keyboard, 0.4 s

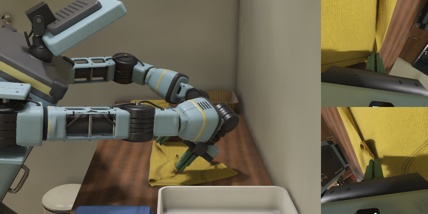R 53 623 1364, -64 77 2, 77 64 -2, 4. L -11 629 1602, -64 77 2, -77 -64 2, 3. Base. Camera 649, 0 30 95, 100 2 0

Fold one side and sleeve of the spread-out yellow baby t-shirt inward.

R> d2 r4 z14 L> d2 r4 z14
